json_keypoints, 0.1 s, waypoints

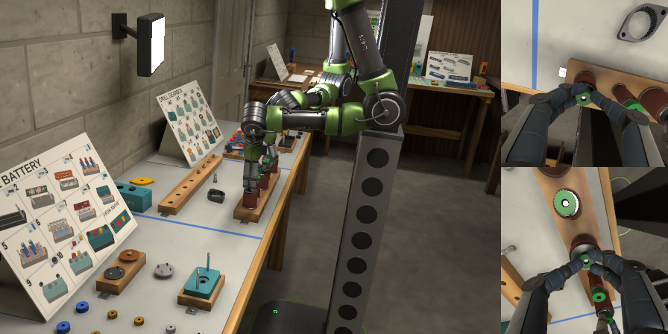R 244 10 107, -4 1 -100, -98 20 4, 8, tips 0 -11 141, 12 14 145, -12 15 145. L 244 171 104, 0 4 -100, 16 -99 -4, 11, tips 0 16 143, 12 -7 144, -12 -17 146. Base. Camera -21 1394 648, 20 -91 -36, -97 -24 8
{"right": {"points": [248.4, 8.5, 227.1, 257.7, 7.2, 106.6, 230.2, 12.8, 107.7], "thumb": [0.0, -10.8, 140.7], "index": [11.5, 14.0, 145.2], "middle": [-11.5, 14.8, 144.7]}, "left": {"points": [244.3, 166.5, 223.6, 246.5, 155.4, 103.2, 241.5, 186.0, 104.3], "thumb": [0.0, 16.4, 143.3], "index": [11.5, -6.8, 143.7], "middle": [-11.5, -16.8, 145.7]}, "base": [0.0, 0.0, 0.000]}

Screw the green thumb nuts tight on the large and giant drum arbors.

{"right": {"points": [247.7, 9.8, 224.5, 252.8, 8.2, 104.2, 234.7, 16.6, 105.0], "thumb": [0.0, 4.8, 133.8], "index": [11.5, -4.3, 137.4], "middle": [-11.5, 0.7, 139.1]}, "left": {"points": [240.5, 165.2, 223.6, 240.5, 159.5, 103.3, 241.9, 179.5, 104.0], "thumb": [0.0, -7.1, 131.6], "index": [11.5, 4.1, 138.6], "middle": [-11.5, 3.2, 137.0]}, "base": [-0.8, -0.7, 0.000]}
